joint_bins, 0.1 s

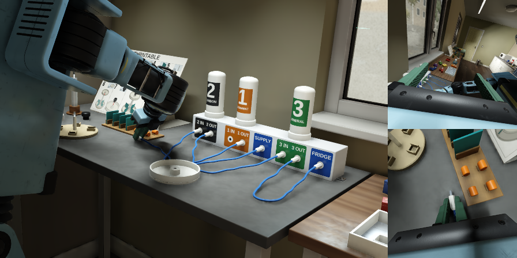R joints 79 2 -78 47 -92 54 -42, 591 65 22, 11 55 -83, 98 -22 -1, 13. L joints 88 29 -27 105 -71 62 -10, 432 50 578, 7 -99 -7, -100 -8 3, 110. Torso joints 492. Camera -562 -910 467, 81 52 -26, 56 -83 6

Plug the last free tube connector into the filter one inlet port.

132 137 126 145 123 128 149 0 128 128 128 128 128 128 128 255 128
